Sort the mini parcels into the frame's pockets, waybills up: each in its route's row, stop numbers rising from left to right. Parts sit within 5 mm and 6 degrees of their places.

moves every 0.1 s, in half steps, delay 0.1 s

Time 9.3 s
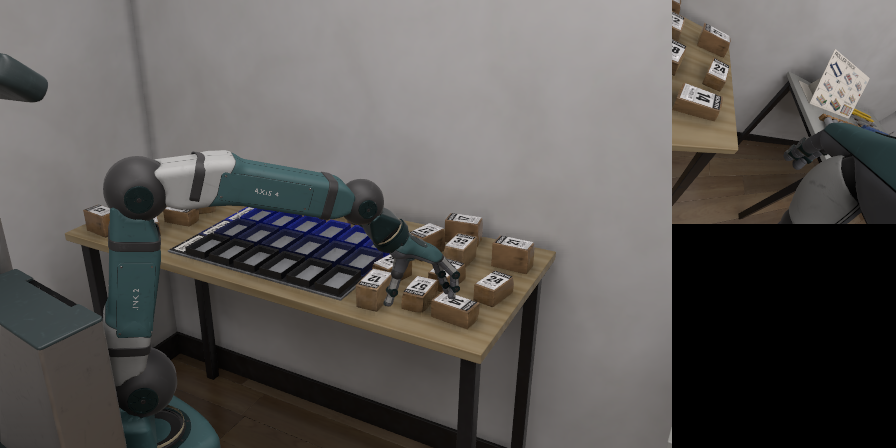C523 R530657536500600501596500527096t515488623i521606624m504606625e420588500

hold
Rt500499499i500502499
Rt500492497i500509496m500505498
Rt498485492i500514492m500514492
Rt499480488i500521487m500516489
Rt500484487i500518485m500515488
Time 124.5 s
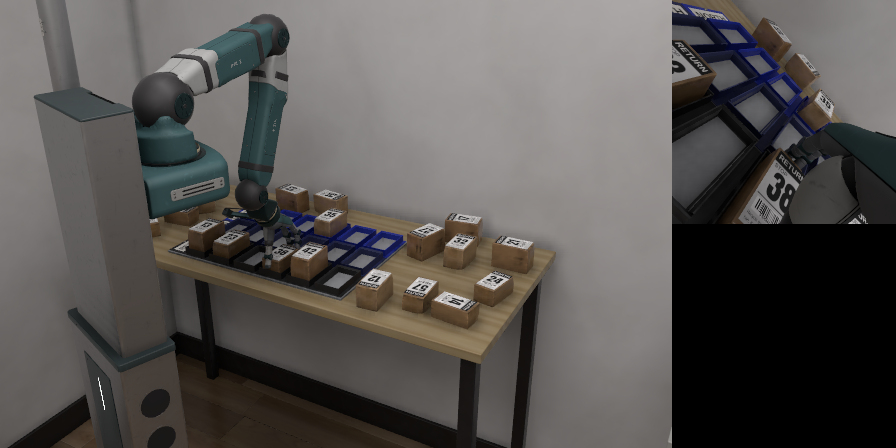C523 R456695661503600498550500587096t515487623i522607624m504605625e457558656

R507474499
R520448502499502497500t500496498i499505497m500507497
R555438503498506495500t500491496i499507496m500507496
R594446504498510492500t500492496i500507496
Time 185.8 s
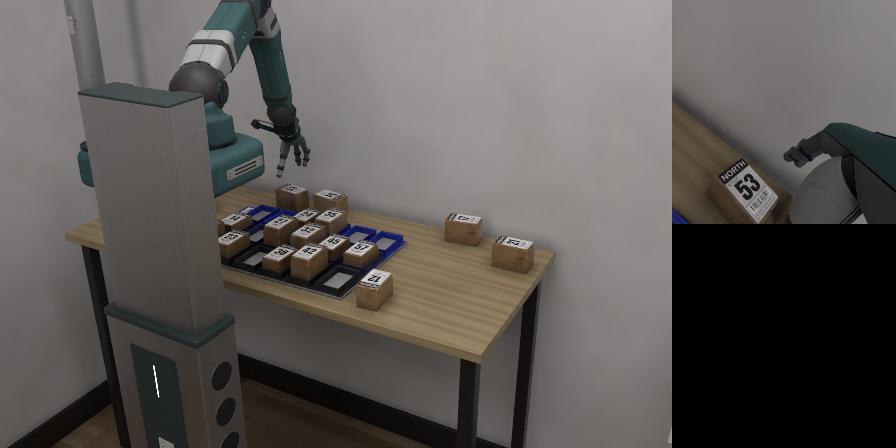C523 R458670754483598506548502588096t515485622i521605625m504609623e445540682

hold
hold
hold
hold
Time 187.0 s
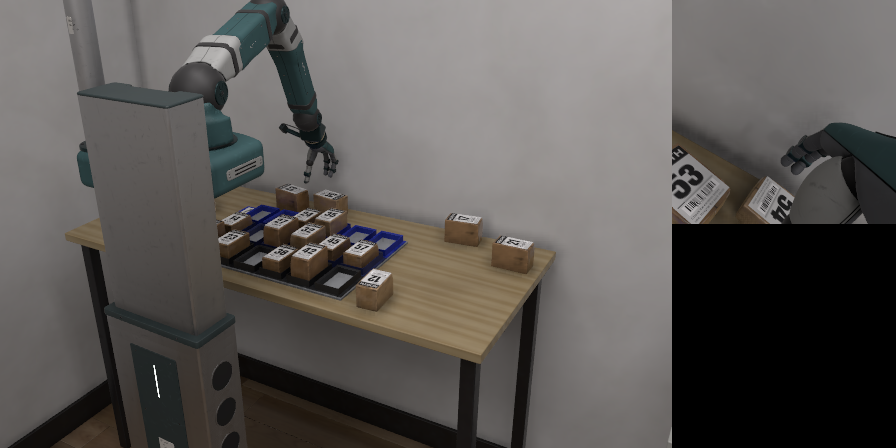C523 R483680754479598505564510576081t515499625i521595625m504596625e458553682

R535554499t500503500i500498500m500499500
R514532499500502500500t500508500i500495500m500497500
Rt500496500i500503500m500499500
Rt500495500i500503500
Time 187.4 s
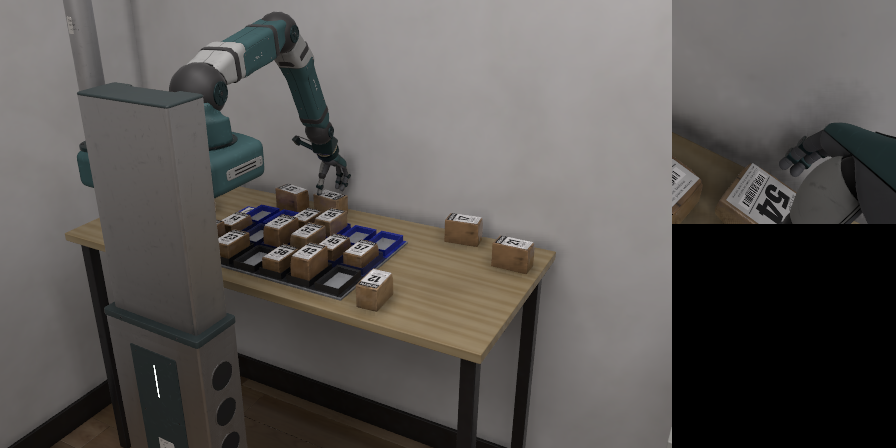C523 R487687754479598505566511574072t515505625i521591626m504593625e461561683

Rm500501500
hold
hold
R500502500
R500506500
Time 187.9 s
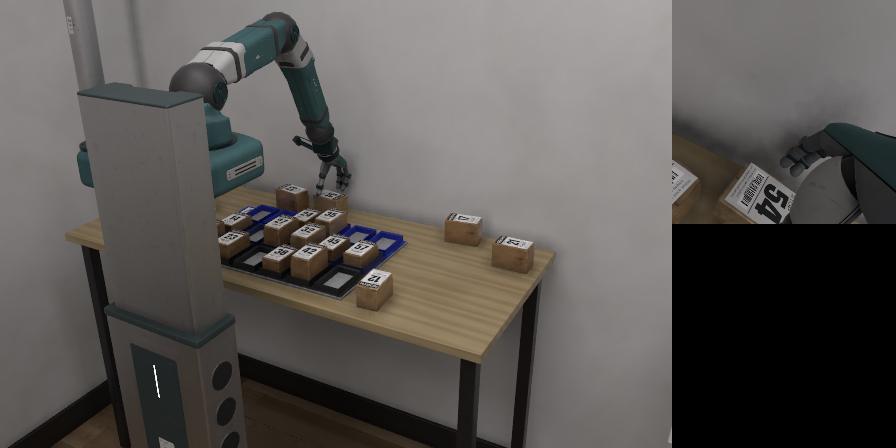C523 R487687754479598505566511574079t515500625i521594626m504594625e461561683

R500510500
R500512500
R502510501503500499500t500502500i500496500m500495500
R500510500
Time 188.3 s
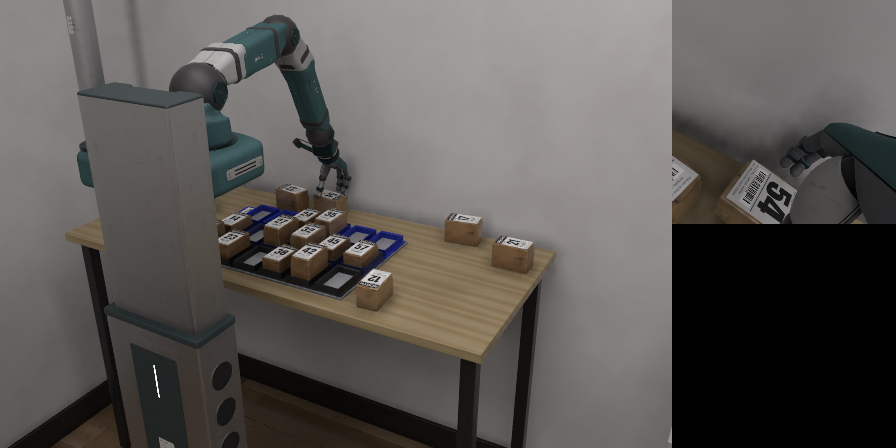C523 R488689754479598505566510574078t515500625i521593626m504593625e461563683

R500512500t500502500i500496500m500495500
R500512500t500502500i500496500m500495500
R500512500m500495500
R500510500t500502500i500496500m500495500
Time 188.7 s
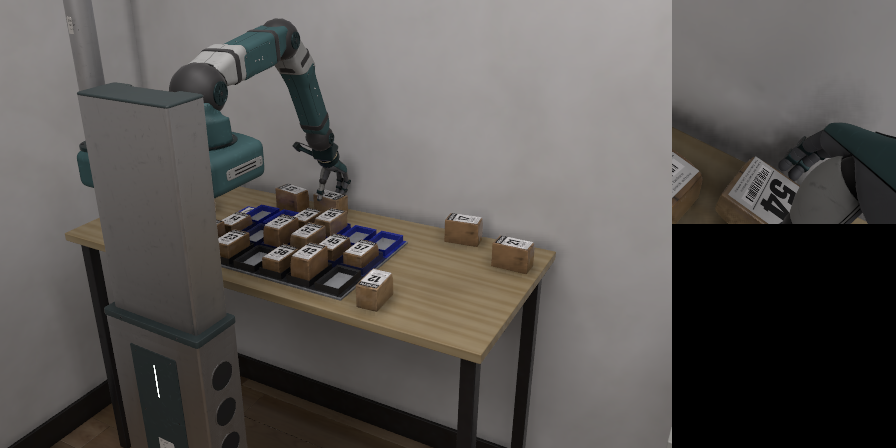C523 R488692754479598506566510574069t515503625i521587626m504586625e461565684

R500510500i500496500m500495500
R500512500t500502500i500496500m500495500
R501510498i500496500m500495500
Rt500502500i500496500m500499500
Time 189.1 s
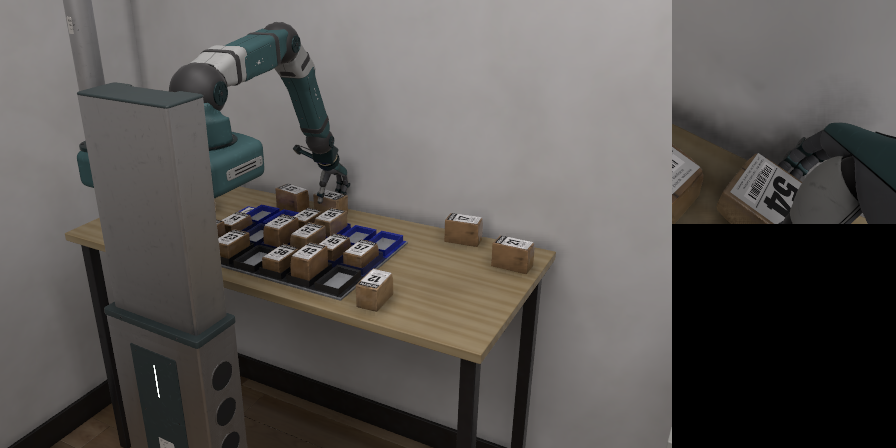C523 R488694754479598506566510574061t515505625i521582626m504580625e461567684

Ri500495500m500501500
Rt500502500i500495500m500502500
Ri500498500
Rt500503500i500501500
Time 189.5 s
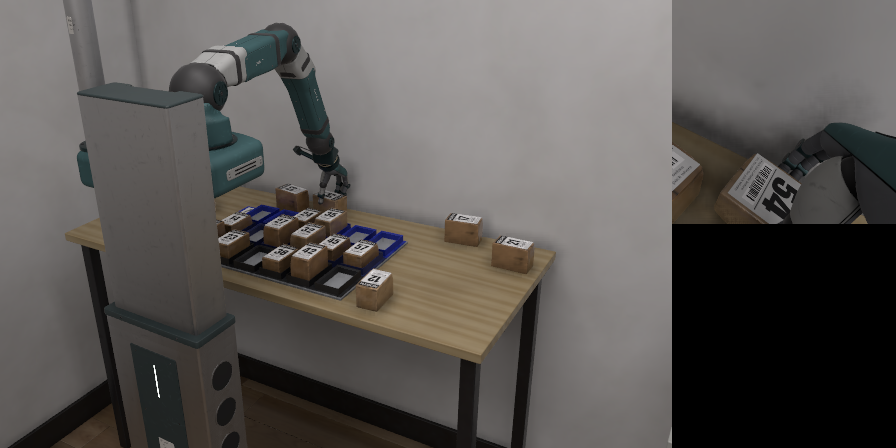C523 R488694754479598506566510574057t515508625i521579626m504581625e461567684

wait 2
Rt500503500
hold
Rt500498500i500499500
Rt500503500i500496500m500498500
Rt500510499i500492499m500495499
Rt501516498i500489498m500494499
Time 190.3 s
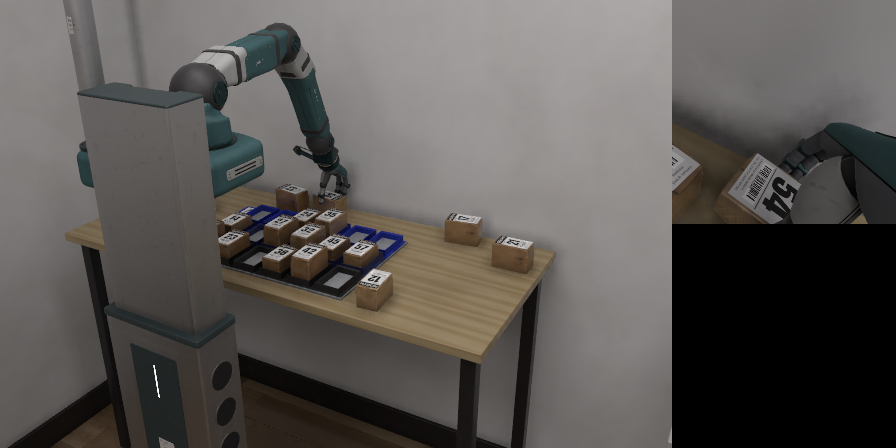C523 R488694754479598506566510574054t515510625i521578626m504580625e461567684

R500500500
Rt501516498i499487498m500494499
R500500500501504503500
R501504498509520509500m500494499
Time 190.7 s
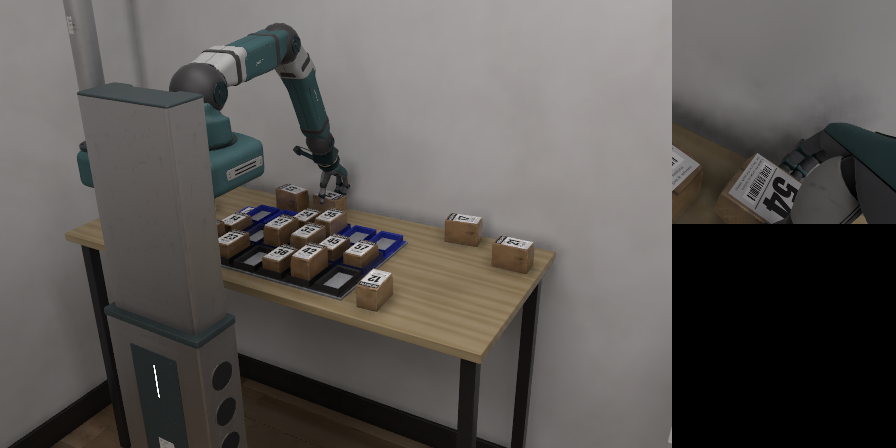C523 R488694754479598506567510573050t515512624i521577625m504578625e461567684

R503506495518536517500
R503508490527546522500
R503508490532550525500
R501508489539550524500
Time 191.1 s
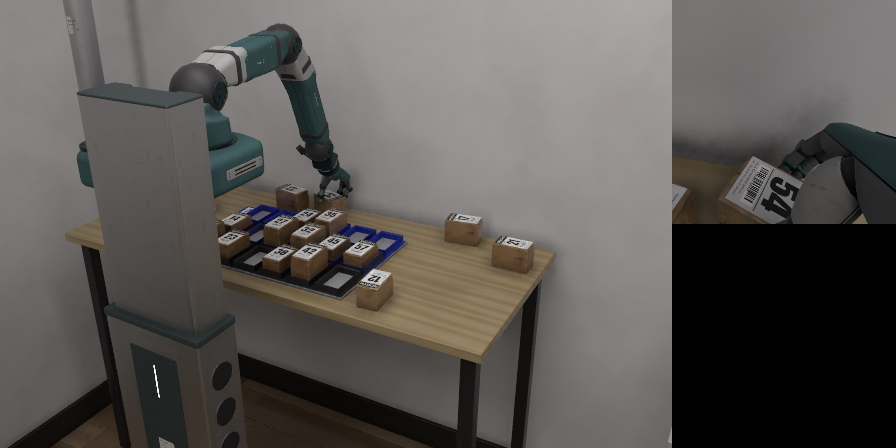C523 R488695754471591530584510553050t514511624i521576625m504577625e463568683

R500508488545546522500
R498510487546540521500
R499508490545532518500t502513499i500491499m500496500
R498506495530520512500t500504500i500497500m500499500
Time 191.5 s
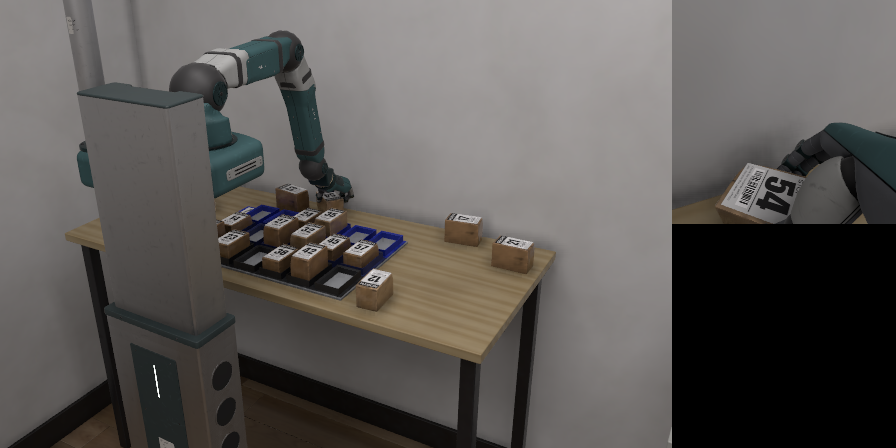C523 R488695753472572564595510530051t515511624i521576626m504578625e463573683

R499502497t500499500i500501500m500501500
Rt500497500i500503500m500503500
R500498500t500495500i500505500m500505500
Rt500488500i500517500m500514500
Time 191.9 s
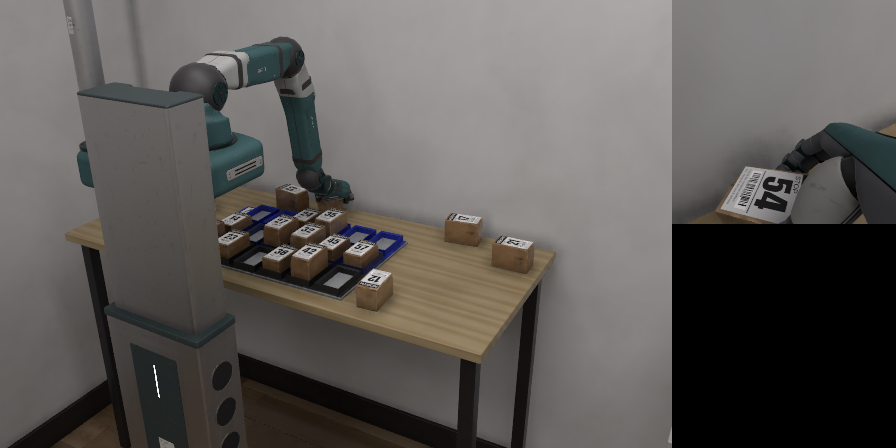C523 R488695753473567569596511527057t514508624i521579626m504581625e463575684

Rt501492500i500514500m500512500
Rt501497500i500508499m500507500
hold
R500496500499498497500
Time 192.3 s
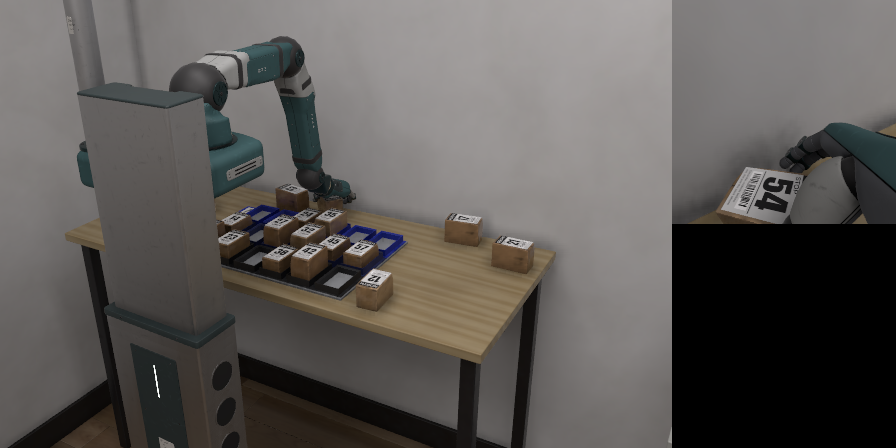C523 R488695753473567569596511527076t515501625i521592625m504592625e463575684

R500478500495490488500
R499460502488480477500t500494500i500506500m500507500
R498456503480466462500t500484497i500516497m500518498
R497464505474454449500t500481495i500519495m500520496
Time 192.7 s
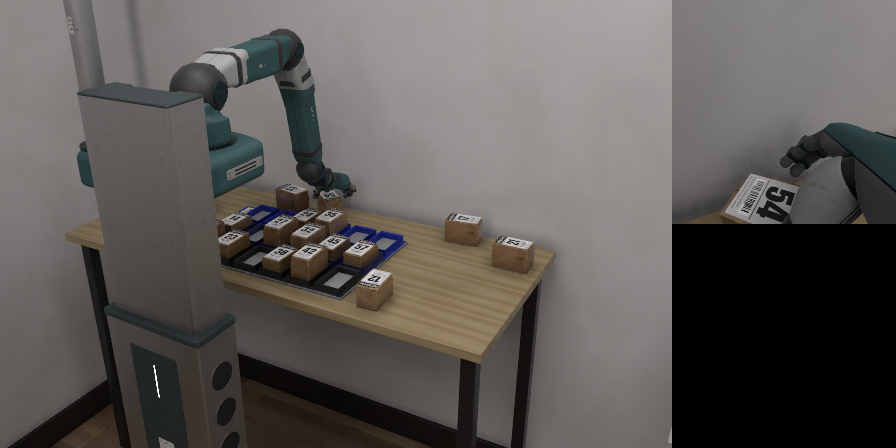C523 R488689753476577559592498540091t515494624i521600625m504600625e463568683

R494476506470448442500t500486495i500514495
R492486507468446441500
R492492507468446441500
R493494505469444440500
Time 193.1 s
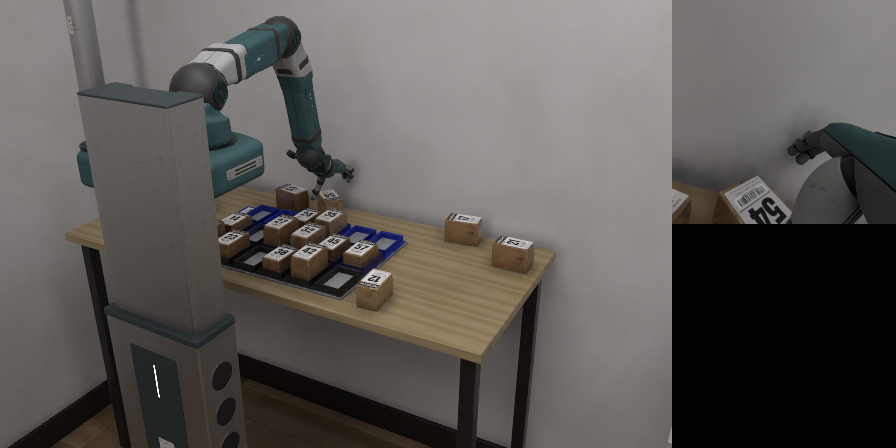C523 R488686753494594534564477573096t515480619i521613620m504614621e461562683

R491496504471444441500
R491500504473444442500
R492504502473446442500
R492506502473444442500
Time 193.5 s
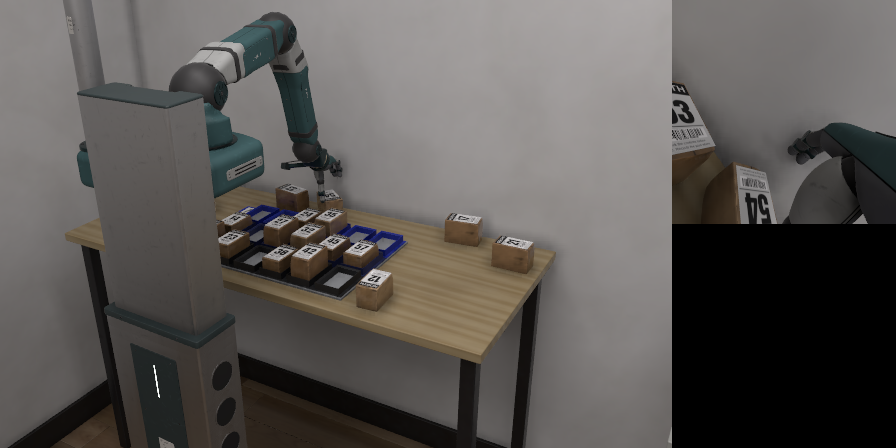C523 R487686753525595519520476595096t515480619i521614620m504614621e459561684

R491508500473444442500
R491510500474446444500
R494516499480456454500
R496518500484468466500
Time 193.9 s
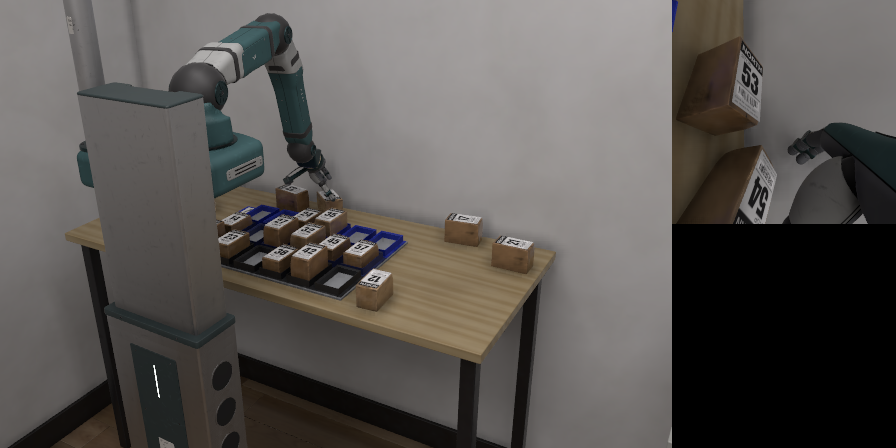C523 R487688753553583518477494597096t515480619i521614620m504614621e456562685

R498512499492482482500
hold
R500500500
R500500500500500500500
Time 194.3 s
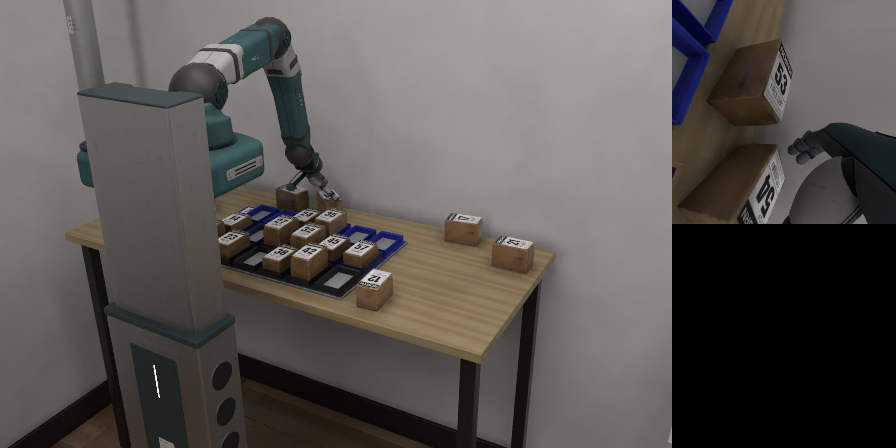C523 R487689754559579519469500595096t515480619i521614620m504614621e456564686

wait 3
R500504500
R500510500t500505502i500495503m500495503
R500512500t500507503
R500512500t500506503i500494503m500495503
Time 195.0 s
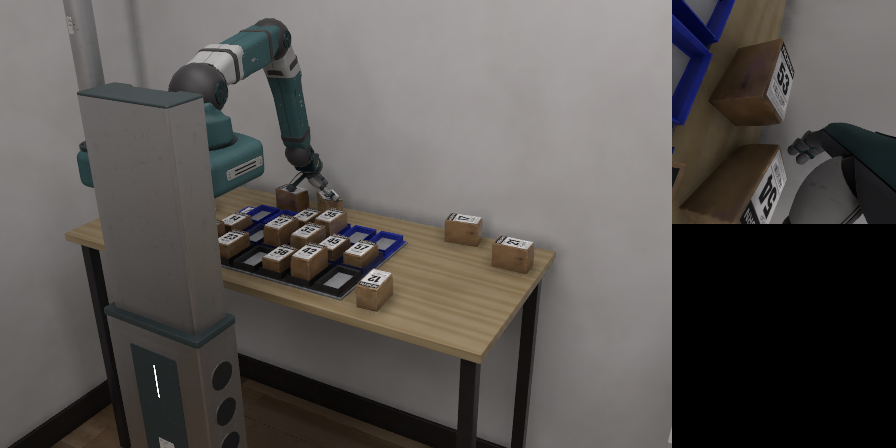C523 R487690753559579519469500595096t515483620i521611621m504611623e456565686

R500512500i500494503m500494502
R500512500t500502501i500495502m500494501
R500512500t500504502i500496502m500495501
R500512500i500501500m500495500
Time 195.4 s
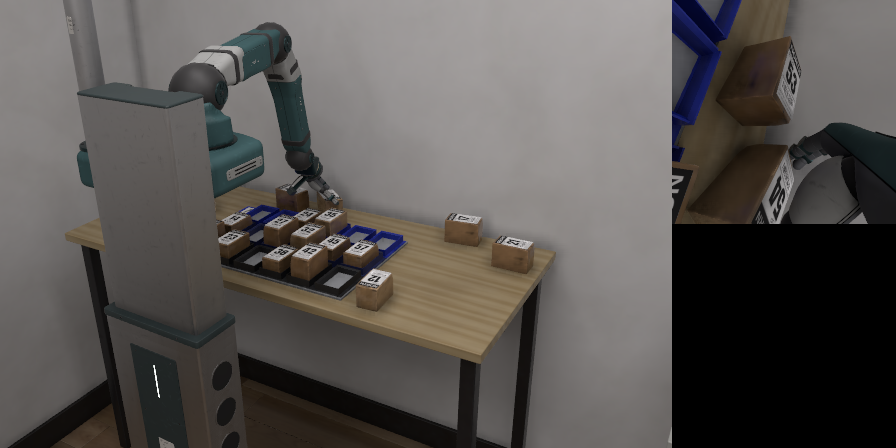C523 R487693754559579519469500595096t515488623i521605624m504604625e456568686

R501512498t500503501m500495500
R501512498t501499500m500496500
R500512500m500495500
Rt502508503i501495502m500499500
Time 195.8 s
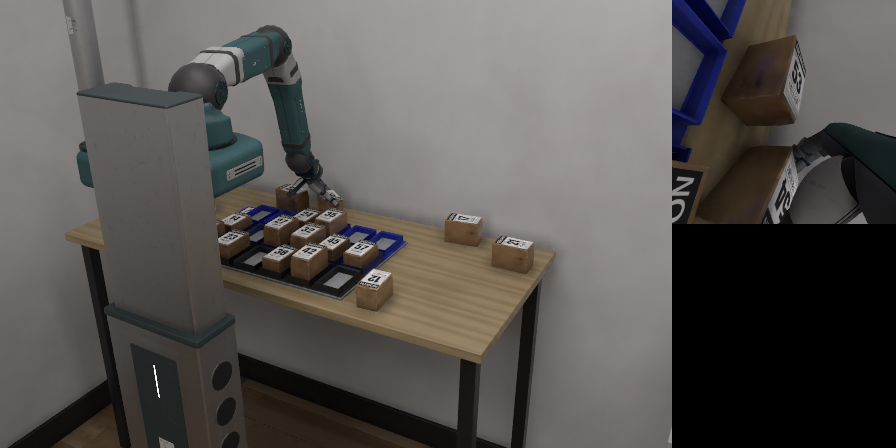C523 R487694754559579519469500595096t513486622i520607624m504599625e456569686

Rt503512504
hold
Rt503510503m500499500
Ri500494502m500498500
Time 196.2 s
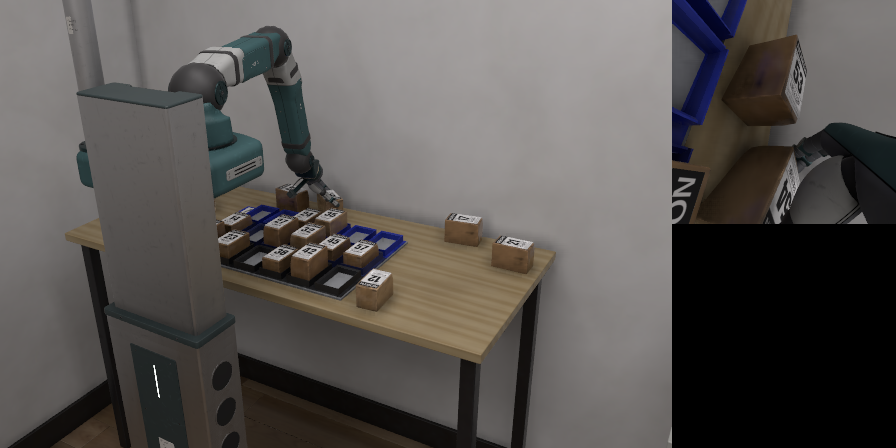C523 R487694753559579519469500595096t513489623i520607624m504600625e456569686

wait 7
Rt504508503
hold
hold
hold
Rt504512504
hold
Rt504514504i500493503m500497501
Ri500491503m500496501
Rt503511503i500491503
hold
hold
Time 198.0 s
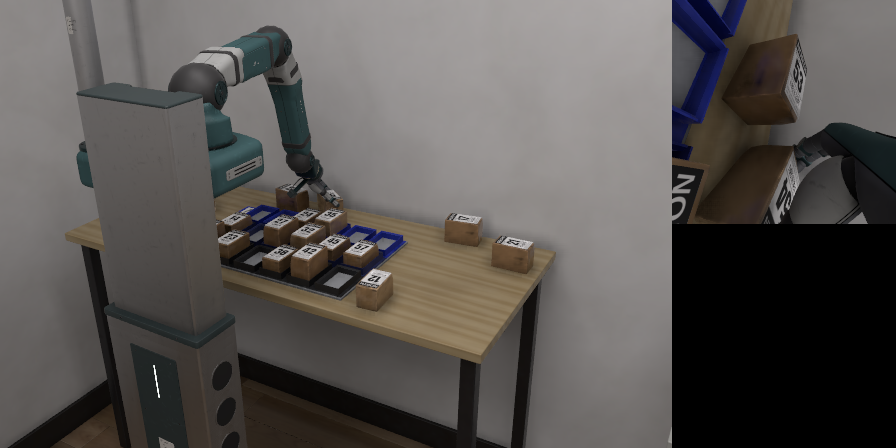C523 R487694754559579519469500595096t514489623i520607624m504599626e456569686

R501508503497514517500
R503508504492524530500
R503506504493520526500t505514504i500492503
R502500501
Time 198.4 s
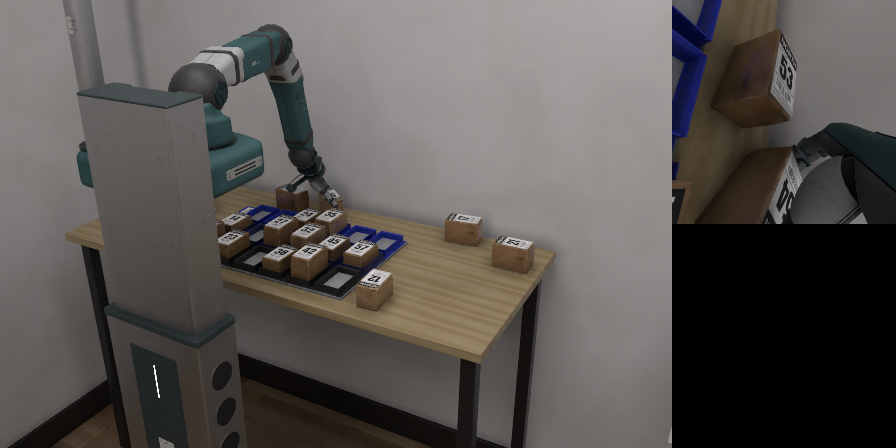C523 R487695754549587510480500598096t512488623i521606624m504599626e457568686

R501496498501504503500t507517504i499491503m500496500
R501486498502502501500
R501462498501502503500t504517504i499489503m500494500
R503434495499506506500t500517503
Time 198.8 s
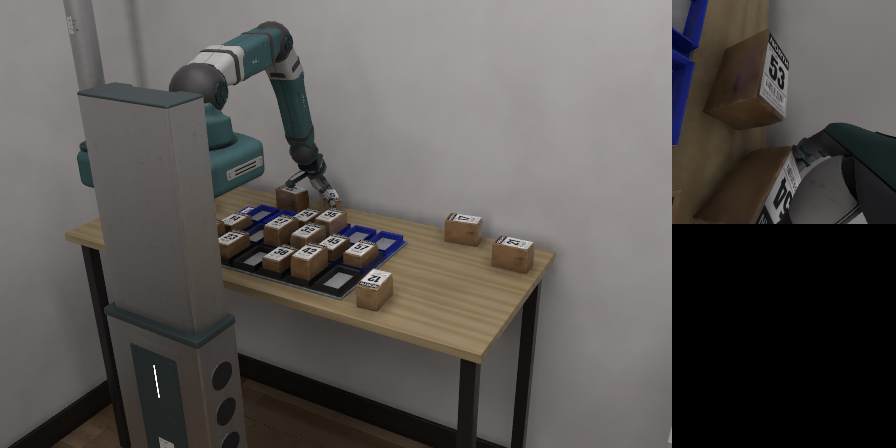C523 R487691754547588509481500598096t518489624i520606624m504598626e457564686

R506406476497520519500t498518504i500489503m500496500
R511394456491536534500
R516408438486552545500
R518436426484564550500t499520504i500492502m500498500
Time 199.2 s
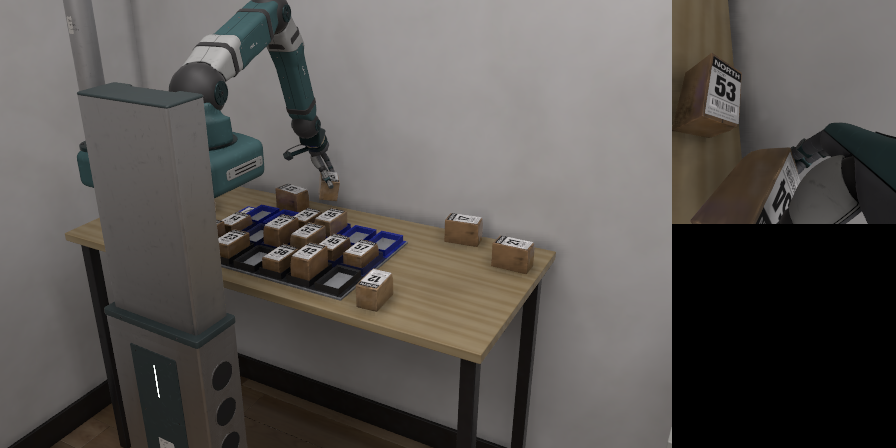C523 R488672745529596496504503600081t516499626i520595627m504595626e457544679

R520464422483572552500t500511501i500497501m500496500
R521480420482576549500
R517492432483564539500t500490497i501507497m500496499
R510496462491534520500t500490497m500495499
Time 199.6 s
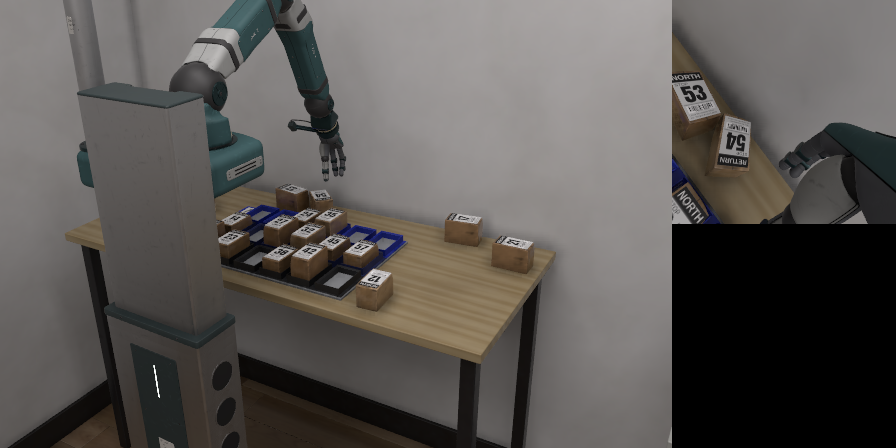C523 R490667730490597480546522586070t515507627i520593628m504591625e462535672

Ri501504498m500495500
Rt500501499i500497499m500495500
R500500500500500500500t500505500i500495500m500495500
Rt500506500i500495500m500495500
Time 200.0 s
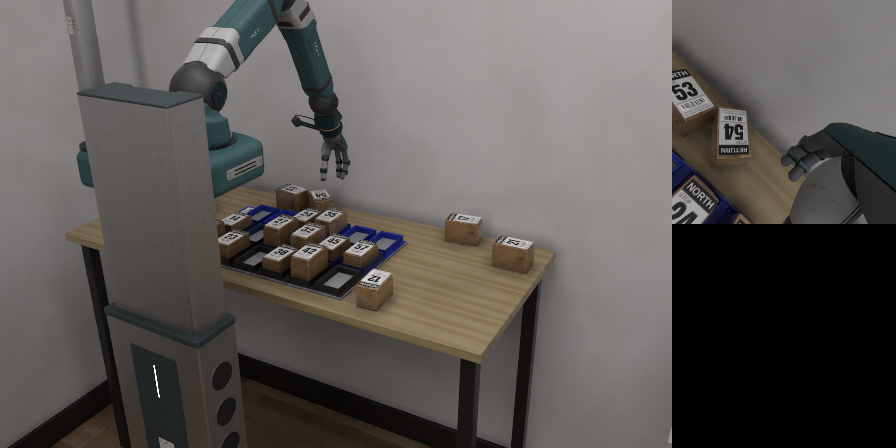C523 R490667728487597479550525583072t515502624i521594625m504585625e462535672

Rt500506500i500494500m500495500
Rt500505500m500495500
Rt500505500i500495500m500495500
Rt500505500i500495500m500495500
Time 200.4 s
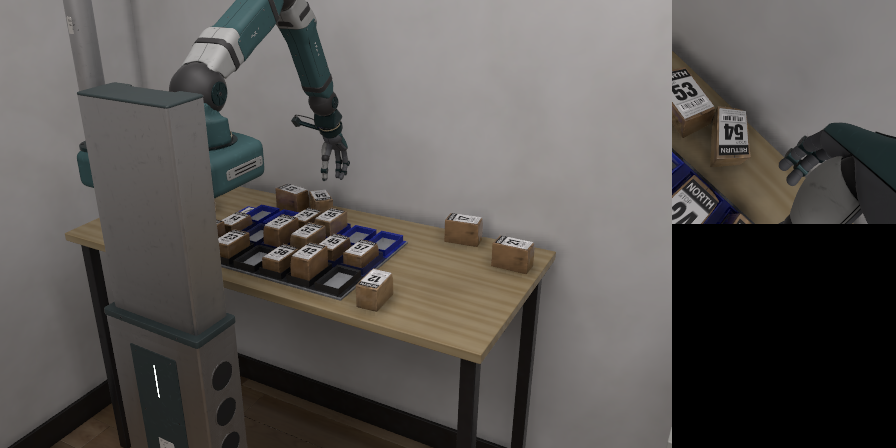C523 R490667728487597479550524583059t516509624i521588625m504579625e462535672

Rt500505500i500495500m500495500
Rt500504500i500495500m500496500
Rt500504500i500495500m500496500
Rt500489500i500509500m500518500
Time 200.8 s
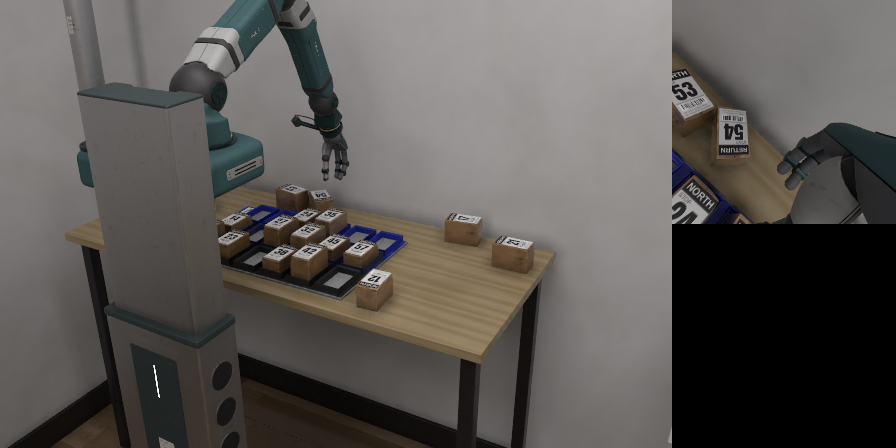C523 R490667728487597479550524583048t516514624i521581625m504573625e462535672

Rt500485500i500513500m500521500
hold
hold
hold
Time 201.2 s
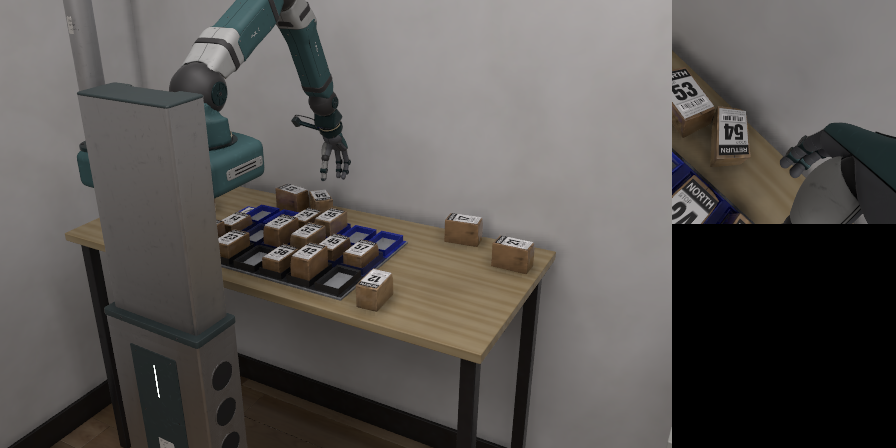C523 R490667728487597479550524583079t515500624i521594625m504594625e462535672

hold
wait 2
R492506514504486493500t500490499i500510499m500511500
R485512531507470483500t500481494i500519494m500520496
R477520546510454474500
